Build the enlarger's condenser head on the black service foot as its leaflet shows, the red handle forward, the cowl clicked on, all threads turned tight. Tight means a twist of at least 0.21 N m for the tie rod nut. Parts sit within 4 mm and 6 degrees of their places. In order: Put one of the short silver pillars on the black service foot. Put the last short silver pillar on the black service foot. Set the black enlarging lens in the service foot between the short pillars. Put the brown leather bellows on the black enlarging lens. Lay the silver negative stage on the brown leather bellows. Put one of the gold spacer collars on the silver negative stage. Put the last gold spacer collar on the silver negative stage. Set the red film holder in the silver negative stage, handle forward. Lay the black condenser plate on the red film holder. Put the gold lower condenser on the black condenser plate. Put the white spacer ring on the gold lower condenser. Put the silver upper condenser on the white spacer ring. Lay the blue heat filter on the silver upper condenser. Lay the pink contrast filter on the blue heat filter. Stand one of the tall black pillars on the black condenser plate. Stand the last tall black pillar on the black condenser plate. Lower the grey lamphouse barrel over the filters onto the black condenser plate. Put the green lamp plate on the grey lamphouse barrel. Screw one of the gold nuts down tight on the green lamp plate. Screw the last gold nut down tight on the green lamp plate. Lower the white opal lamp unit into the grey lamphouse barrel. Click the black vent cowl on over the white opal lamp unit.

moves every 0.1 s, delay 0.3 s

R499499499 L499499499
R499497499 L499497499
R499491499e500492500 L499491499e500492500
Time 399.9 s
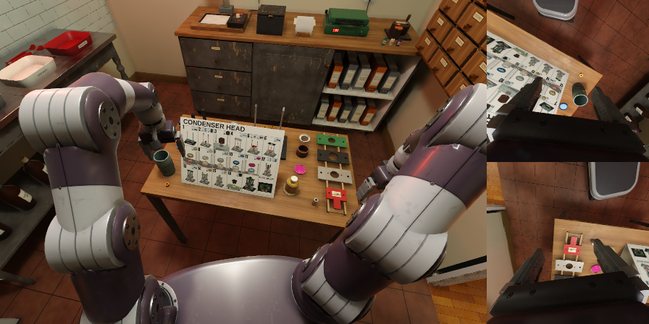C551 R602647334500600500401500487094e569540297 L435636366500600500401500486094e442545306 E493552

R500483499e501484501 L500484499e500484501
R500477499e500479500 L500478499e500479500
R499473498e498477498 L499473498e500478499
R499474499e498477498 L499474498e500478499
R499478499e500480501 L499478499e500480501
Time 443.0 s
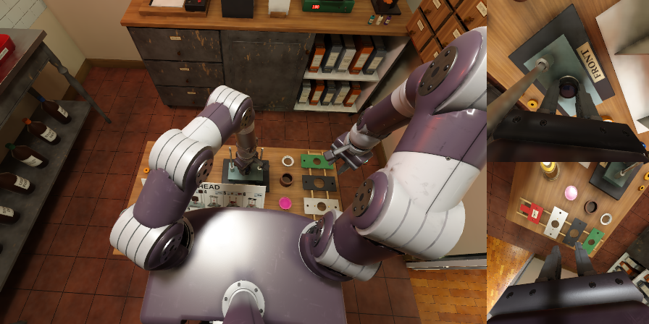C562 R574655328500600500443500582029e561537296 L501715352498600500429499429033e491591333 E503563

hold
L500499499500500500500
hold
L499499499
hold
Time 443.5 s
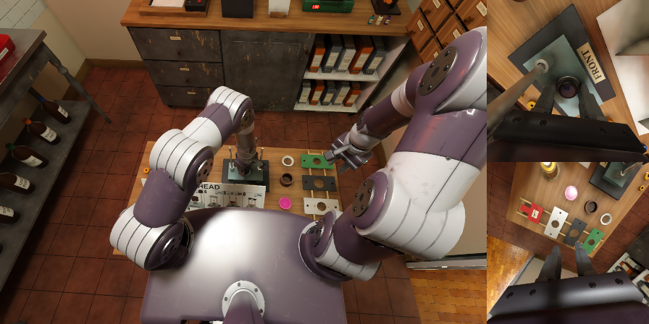C562 R574655328500600500443500582029e561537296 L501716352499600500429499429044e490591333 E503563

hold
hold
R493511503500501500540 L499486499
R487524507500502500540 L499470499
R483533510500504500540 L499459499
R479539512501505500515 L499452499
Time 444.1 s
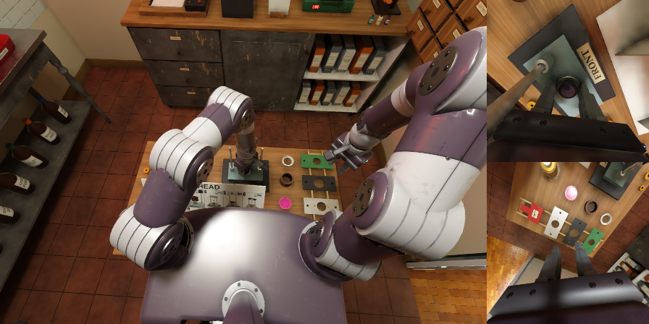C562 R573655328500600500443500582029e561537296 L501715352499600500429499429044e490591333 E503563

R477543512501505500500 L499449499
R477544512501506500500 L499447498
R477543512501506500500 L499447498498496499500
R478543512501505500500 L498448497497491498500
R478544512501504500500 L493448496495485496500
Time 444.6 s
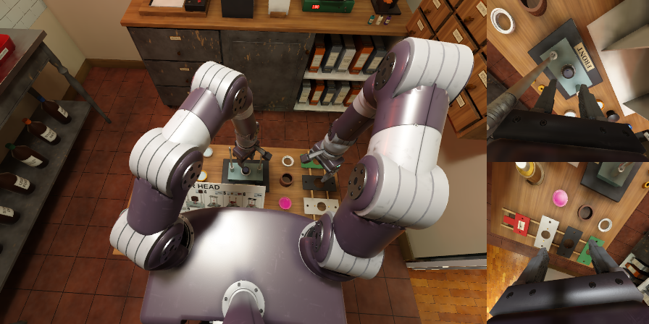C562 R563676334500600499450501587076e560550313 L501690352499600501429500429044e487571327 E503563

R479545512501504499500 L488449494494480493500
R481544510 L480454491494476491500
R483542508 L472460489495474491500
R487534505502500500500 L466470487495474490500
R493525502 L461479487496474489500
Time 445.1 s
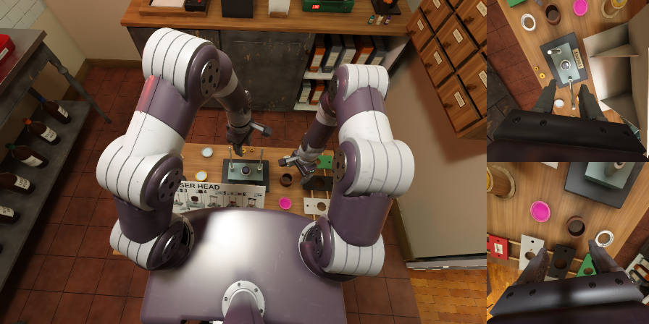C562 R552701341500600499458501591076e553572329 L497662351509600496450501413044e477550317 E503563

R497514501 L458488487498473489500
L457494487498473490500
L457499488499473490500
R500499499 L457502488501473490500
L456503488503473491500
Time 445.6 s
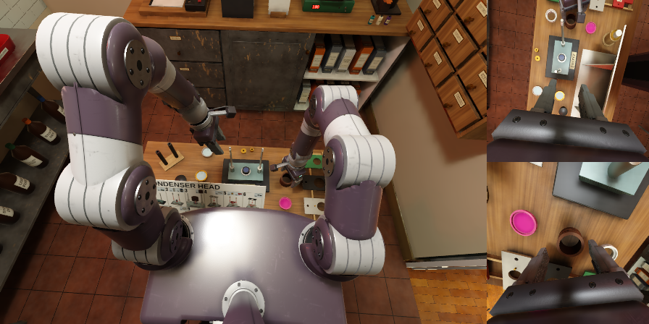C562 R548715344500600500458500591076e549589334 L477650344531595500498501400044e458538305 E503563

L455502489504474491500
L454502489504474491500e472505486
L453503489505473492500e472506486
L451503489506473493500e471507486
L450502489507474493500
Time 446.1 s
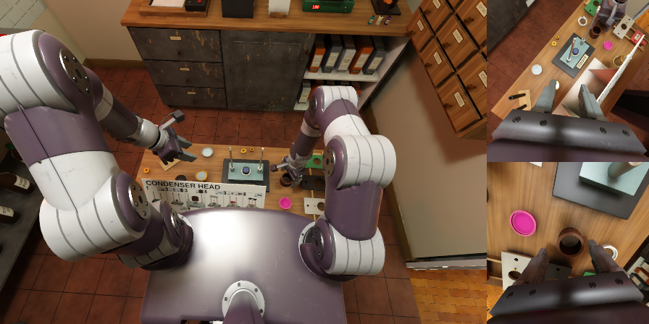C562 R548715344500600500458500591076e549589334 L451651338544586526551500414044e439539295 E503563

L450502489507475494500
L452502489507477496500
L461502490506482497500
L472501493504488498500
L485500496501494500500
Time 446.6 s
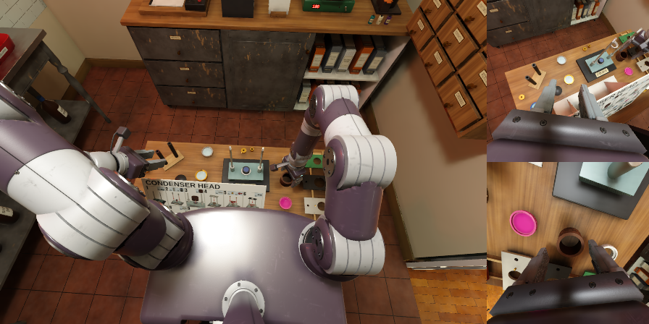C562 R548714344500600500458500591076e549588334 L424651332535575557585500447044e424543287 E503563

L495500498500498501500
hold
hold
hold
hold
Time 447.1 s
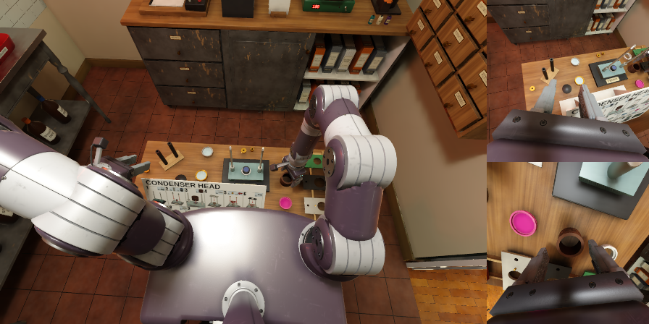C562 R548715344500600500458500591076e549588334 L416652331530572563590500457044e419545284 E503563

hold
L502499498
hold
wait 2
R501510501
R501520504e501520513
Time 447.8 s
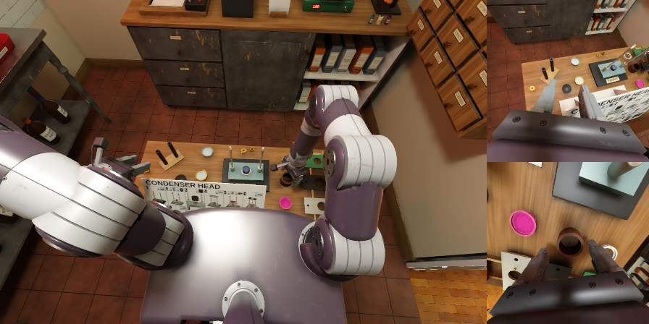C562 R548714344500600500458500591076e549588334 L416652330530572563590500457044e420545284 E503563

R501523503e501522512
R500521501500500500500e500520506 L501499500
R500511499
R501502499
hold
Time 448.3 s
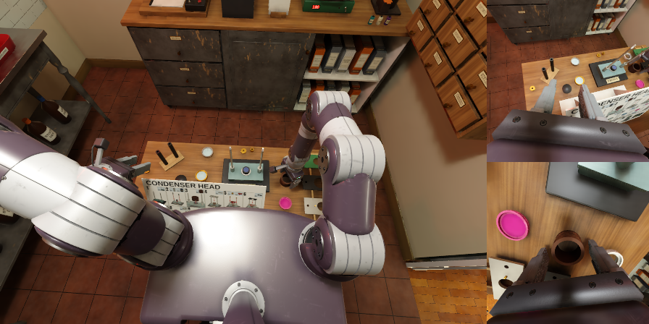C562 R548724345500600499458501591076e549597337 L417652330530572563590500457044e420545284 E503563

hold
R500499500500500500460
R500499500500500500460
R500499499500500500460
R500499499500500500490
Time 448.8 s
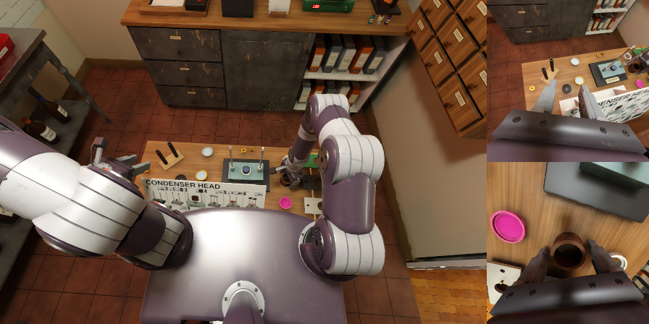C562 R548725345500600500458500591076e549598337 L417652331530572563590500457044e420545284 E503563

R500498499501500500490
R497489497501500500490
R493478495500500500500e494478501 Le501500500
R485468492
R478462488
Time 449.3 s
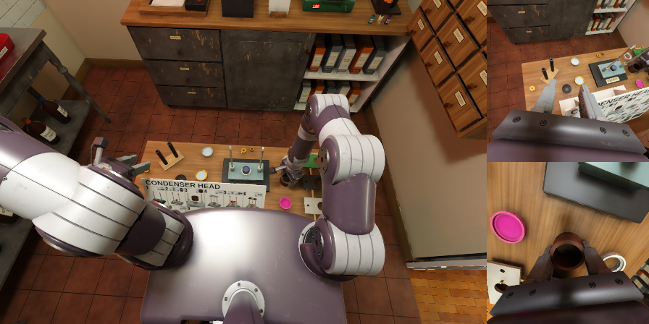C562 R547723345500600500458500591056e548596336 L416652330530572563590500457044e420545284 E503563

R474459486e478460481
R473458484e478462478
R473458484499499500500e479462476
R474459486e481463476
R475463487
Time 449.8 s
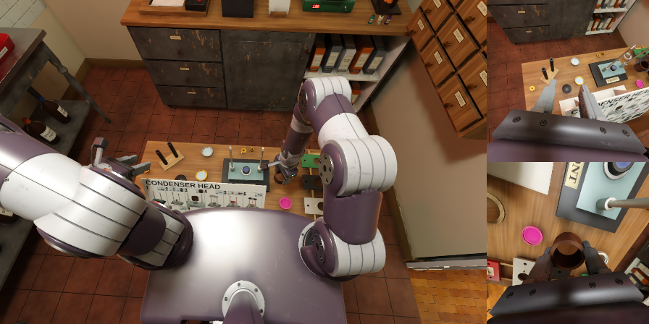C562 R536702339500600501458499591056e538576328 L417652330530572563590500457044e421545284 E503563

R475467489
R473474491
R470479494
R468487503499498500500
R469495512499496501500
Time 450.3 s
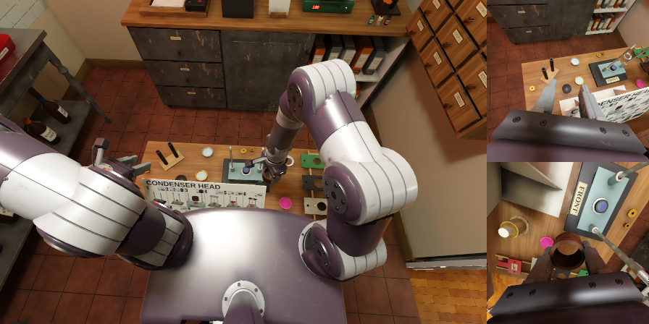C562 R523685334500600501457500590056e531562318 L417653331530572563590500457044e420546284 E503563

R475500519500495501500
R482503523500494501500
R489504521500495501500
R493504517501496501500
R494505514501497500500
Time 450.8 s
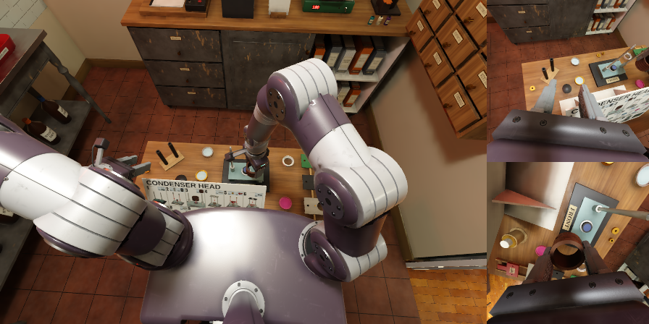C562 R508681339501600500452501588056e522560314 L417653331530572563590500457044e420546284 E503563

R494506512501497500500
R495509510501497500500
R497511509
R498512507500498501500
R498513505
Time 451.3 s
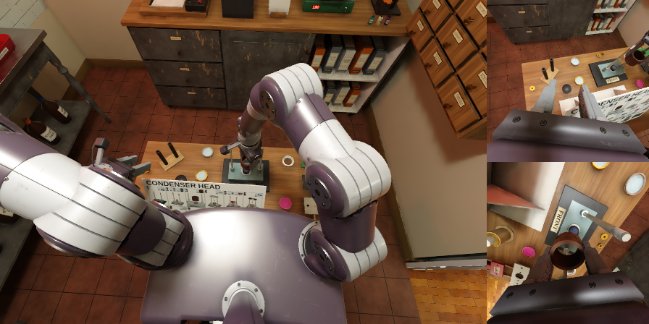C562 R503685348501600500446500584056e519565319 L417653330530572563590500457044e420546284 E503563

R499514503501499500500
R500515501
R500515500
R501515499
R501515499
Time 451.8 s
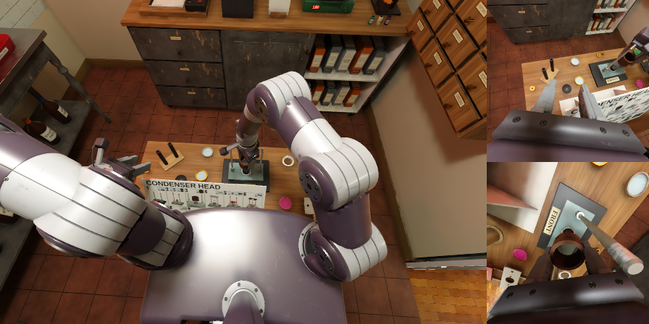C562 R502694351500600500443500582056e517574323 L417653330530572563590500457044e420545284 E503563

R501516498
R501516498
R501515498
R501509499
hold
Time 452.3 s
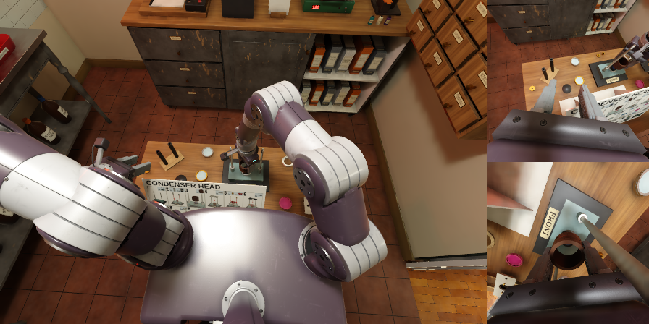C562 R502702351501600500443500582056e516581325 L417653330530572563590500457044e420545284 E503563

R501499499
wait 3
R501499499
hold
hold
R502506500499500501500
R502512501
R501511501
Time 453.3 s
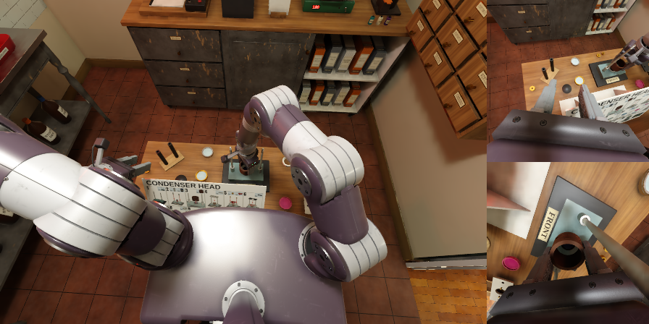C562 R502705351500600500443500582056e516584326 L417653330530572563590500457044e420546284 E503563

R501507500
R501506499
R501506499
R501506499
R501506499
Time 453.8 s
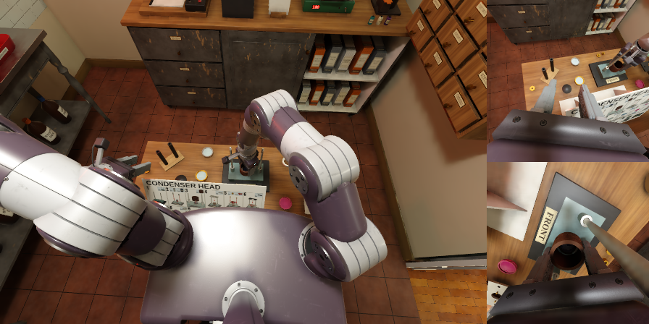C562 R502711351500600499443501582056e516589328 L417653330530572563590500457044e420545284 E503563

hold
hold
hold
R501502499500499500533
hold
